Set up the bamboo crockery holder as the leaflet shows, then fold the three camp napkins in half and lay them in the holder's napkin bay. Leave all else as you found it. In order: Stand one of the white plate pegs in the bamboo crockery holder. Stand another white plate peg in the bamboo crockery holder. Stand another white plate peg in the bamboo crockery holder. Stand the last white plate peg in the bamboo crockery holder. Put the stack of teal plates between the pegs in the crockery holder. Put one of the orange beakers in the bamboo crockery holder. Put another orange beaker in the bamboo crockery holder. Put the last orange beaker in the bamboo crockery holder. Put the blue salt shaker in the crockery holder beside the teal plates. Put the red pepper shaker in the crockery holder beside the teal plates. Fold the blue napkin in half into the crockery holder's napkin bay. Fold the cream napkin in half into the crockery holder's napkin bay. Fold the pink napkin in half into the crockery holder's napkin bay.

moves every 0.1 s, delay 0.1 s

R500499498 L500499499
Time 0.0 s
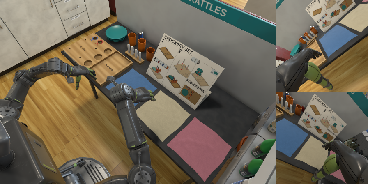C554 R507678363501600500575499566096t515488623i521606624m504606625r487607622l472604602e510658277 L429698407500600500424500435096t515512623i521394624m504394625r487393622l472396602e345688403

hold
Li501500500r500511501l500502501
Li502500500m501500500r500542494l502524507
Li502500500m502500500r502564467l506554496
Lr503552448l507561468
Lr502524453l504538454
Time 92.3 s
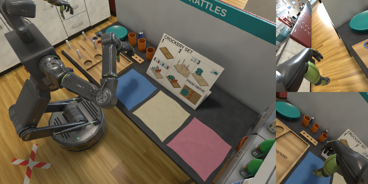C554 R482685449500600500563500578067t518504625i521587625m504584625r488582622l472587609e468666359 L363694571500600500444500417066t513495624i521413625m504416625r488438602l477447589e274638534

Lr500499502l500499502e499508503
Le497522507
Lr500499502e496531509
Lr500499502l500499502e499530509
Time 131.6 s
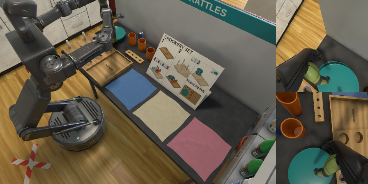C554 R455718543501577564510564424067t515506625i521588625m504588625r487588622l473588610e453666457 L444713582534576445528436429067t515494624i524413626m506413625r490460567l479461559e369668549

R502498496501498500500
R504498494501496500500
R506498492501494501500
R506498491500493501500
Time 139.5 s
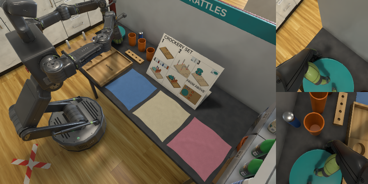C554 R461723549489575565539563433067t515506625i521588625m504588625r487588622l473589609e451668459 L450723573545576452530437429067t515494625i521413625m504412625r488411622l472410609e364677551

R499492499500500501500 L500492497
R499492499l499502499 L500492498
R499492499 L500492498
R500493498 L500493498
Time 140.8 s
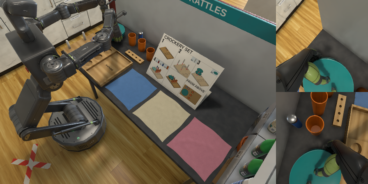C554 R461719549489575565538564433067t515506625i521588625m504588625r487589622l473590609e451667459 L451719573545575452530437429066t515494625i521413626m504412626r487411622l472410609e364675551

R499493498m500497500l499503498 L499493497m499501499
R499489498l499504498 L499489497500500501500r501503500
R499486498l499504498 L499486497
R498482498l499504498 L499482497
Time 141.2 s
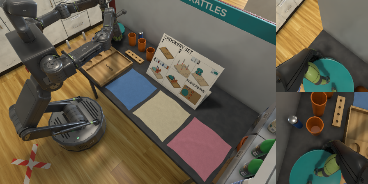C554 R461716549489575565538564433067t515506625i521588625m504588625r487589622l473591609e451665459 L450716573544576452531437429066t515494625i521413626m503413625r487412622l472410609e364674551

R498479497l498505498 L499479497i500501500m500501500
R498475497499500501500r500499500l498505497 L498475497499500500500i500501499m501501500
R498473497l499502499 L498473496499500501500i500500499
R495472496l500499500 L496471495i500499500
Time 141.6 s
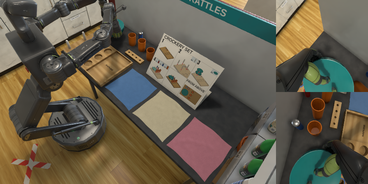C554 R461706548488576564538563432067t515506625i521588625m504588625r487589622l472592608e451660459 L450706572544576451531437429066t515494625i521414625m504413625r488412622l472410609e365669551

R493472494500500501500l501498501 L494472494
R490475491 L490475491
R485479488r501498500 L485479487499500501500
R482483486 L481484485499499501500e485497508
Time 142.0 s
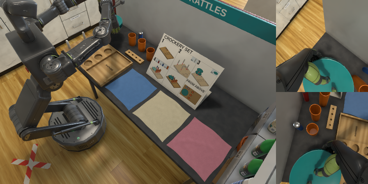C554 R456696545488576564537564432067t515506625i521588625m504588625r487589622l473591609e453654457 L446696569543576451531437429066t515494625i521412625m504413625r488412622l472410609e362666553

R481487485499498501500 L479487484500498501500e481498509
R480490485499497501500m501497500 L478491483499497501500e480500509
R480492485499497501500 L478492483499497501500
R480494485500497501500r500499499l500499500 L478494483499497501500
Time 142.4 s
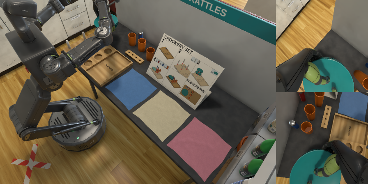C554 R448692539485576563539563433067t515506625i521588625m505588626r488588622l473591609e456652453 L437693563544576453535437431066t515494625i521412625m504413625r488412622l472410609e352666557

R480496485500496501500m500497499 L477495482499497501500m499500500e479497507
R479497485499496501500r499499500l499499500 L477497482499497501500e479496506
R479498484499497501500 L477497482499497501500r500504500e477495505
R479499484499497501500m499497500 L477498482499497501500m500501500e479492504
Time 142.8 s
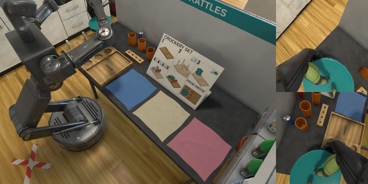C554 R440691533481577561542563435066t515506625i521588625m505587625r487588621l472591608e459652450 L427692556546576454539436433067t515494625i521412625m503412625r488412622l472410609e342665559

R479498484500497501500l499500500 L477497482499497501500e479494504
R479498484500498502500 L477498482499497501500m501501500
R479499485500498501500 L478498483
R479502485499497501500 L478501483500498501500
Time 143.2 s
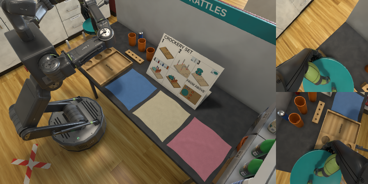C554 R431691526478577561544563436067t515506625i521588625m504588625r487588621l472591608e461651447 L417691549547576455542436435067t515494625i521412625m504412625r488412622l472410609e333663560

R479499485499497501500e500493496 L478499483500497501500e482497501
R479499484499497501500l501500500e499490496 L477499482499497501500e480492501
R478499484500497501500l501499501 L477499482499497501500e480494500
R479499485500497501500l501497501 L478498482
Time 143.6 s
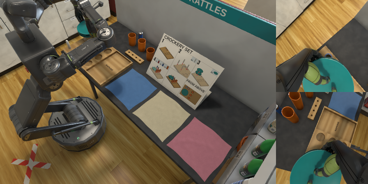C554 R422691520475577559546563438067t515506625i521588625m504588625r487588621l472591608e461648446 L407691542549576457545436438067t515494625i521412625m504412625r488412622l472410609e325661560

R480500485499497501500m501497500r501499500l500498501 L478499483499498501500
R479500485499497501500 L478500483499497501500
R479500485500497501500l500499500 L478500483499496501500
R479501485500497501500 L478501482500497501500
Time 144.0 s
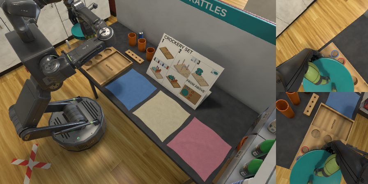C554 R415691515472577557548563439067t515506625i521588625m504588625r488588622l472591609e461648446 L399692536550576458548436440067t515494625i521412625m504412625r488412622l472410609e319661560

R479502485500497501500 L478501482500497501500
R481505487 L482504485
R485508490l500500501 L486507489
R491511494m499497500 L493510493499500500500
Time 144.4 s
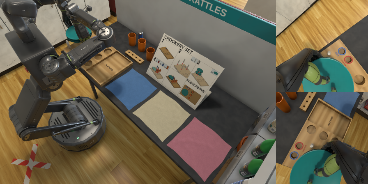C554 R406694508470577556550563441067t515506625i521588625m505588625r488588621l472591609e461648447 L390694529551577460550436442067t515494625i521412625m504412625r488412622l472410609e311662559

R497513497l500498501 L498512497
R499511499r499499500 L501511498m499501501
R500508499l500499500 L501508498
R500504499 L501503499
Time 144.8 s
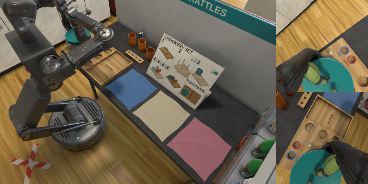C554 R405698508469577556550563441066t515506625i521588625m504587625r487588622l472590609e461651447 L389699528551576459550436442067t515494625i521412625m504412626r488412622l472410609e309664559

L501500499m500501500r500503500
Rl500501500 Lm500501499
Rr500501500
Rm501498500l499501500
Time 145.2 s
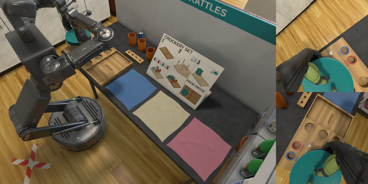C554 R405699508469577556550563441066t515506625i521588625m504587625r487588622l473589609e461651447 L389699529551576459550436442067t515494625i521412625m503413626r488412622l472410609e309664558

hold
Rm501498499 Lm501500500
Rm500498499
R500501498 L501500498
R500502498 L501501498
R501503498 L501503498l500501500
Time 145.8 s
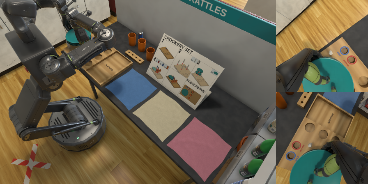C554 R406700508469577556550563441067t515506625i521588625m504588625r487589621l472591609e461652447 L389700528551576459550436442067t515494625i521412626m504412625r488412622l472410609e310664559

R501504499 L501504498
R500504499l500499500 L501504498
R500504499 L501504499
R500504498 L501504499l500499500
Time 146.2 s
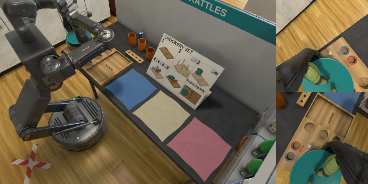C554 R406702508469577556550563441067t515506625i521588625m504588625r487589621l472590609e461653447 L390702528551576459550436442067t515494625i521412626m504412625r488412622l472410609e310665559

R500505498l500497501 L500504498
R500504498 L500504498l500501500
R500504499m499497500l501497501 L500504498l500501500
R500504499l500498501 L500504498
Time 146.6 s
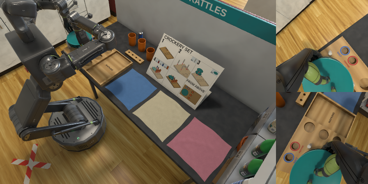C554 R406704508469577556550563441067t515506625i521588625m504588625r487589622l472590609e462654447 L390704528551576459550436442067t515494625i521412626m504412625r487412622l472410609e309666559

R500505499l500499500 L500504499l500499500
R499504499 L500504499l500501501
R499504499l500499500 L500504498m499500500r500502500l500501500
R499504498m501498500l500499500 L500504498l500501500
